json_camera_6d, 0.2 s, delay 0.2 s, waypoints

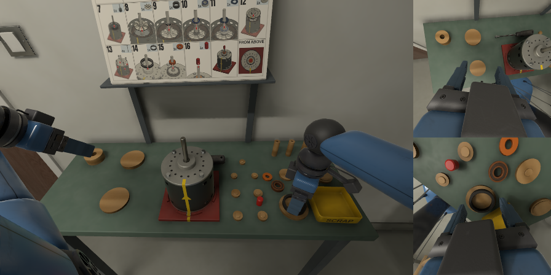R 255 170 542, 5 77 64, 53 -56 64, 78. L -307 23 450, 24 28 93, 94 18 -29, 66. Base. Camera 1314, -5 -77 -64
{"right": {"position": [0.255, 0.170, 0.542], "rotation": [-0.847, -0.306, 0.434, 0.529, -0.561, 0.637], "gripper": 0.078}, "left": {"position": [-0.307, 0.023, 0.450], "rotation": [0.251, -0.942, 0.221, 0.939, 0.181, -0.293], "gripper": 0.066}, "base": [0.000, 0.000, 0.000]}

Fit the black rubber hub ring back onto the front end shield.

{"right": {"position": [0.255, 0.172, 0.544], "rotation": [-0.847, -0.307, 0.434, 0.530, -0.561, 0.636], "gripper": 0.078}, "left": {"position": [-0.307, 0.023, 0.451], "rotation": [0.251, -0.942, 0.222, 0.938, 0.180, -0.295], "gripper": 0.066}, "base": [0.000, 0.000, 0.000]}
